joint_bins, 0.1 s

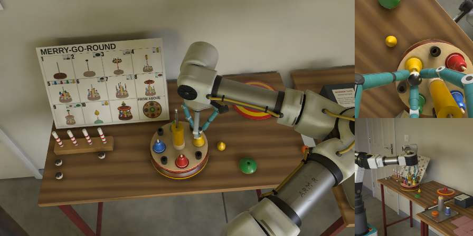R joints 111 65 -96 126 98 -92 -37, 503 -281 137, 0 0 -100, -14 99 0, 18, tips 0 -14 199, 14 9 199, -13 8 199. Torso joints 262. Base. Camera -40 -152 979, 58 -7 -81, -18 -98 -4

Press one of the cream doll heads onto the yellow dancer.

127 130 129 126 131 130 124 5 128 128 128 128 128 128 128 128 128 128 128 128 128
